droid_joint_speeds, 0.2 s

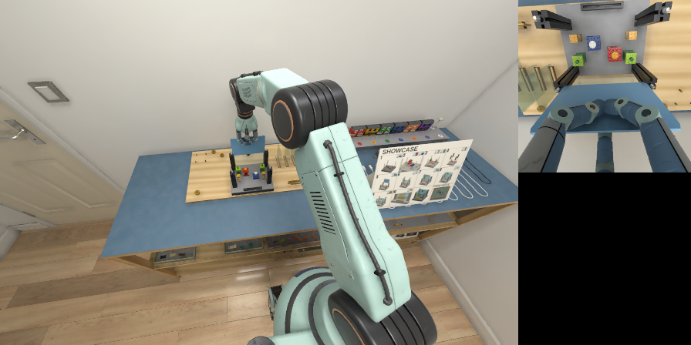R joints -17 46 64 -3 63 -39, 624 176 222, 6 -2 -100, 54 84 2, 0, tips 0 -7 146, 6 2 144, -8 5 146. Torso joints 321. Base. Head -7 53. Camera 42 200 764, 60 -8 -80, -13 -99 0

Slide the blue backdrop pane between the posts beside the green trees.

[0.00, 0.08, 0.06, 0.00, -0.14, 0.01, 0.95, 0.000, 0.000, 0.000, 0.000, 0.000, 0.000, 0.000, 0.000, 0.000, 0.000, 0.000, 0.000, 0.00, 0.00, 0.00]
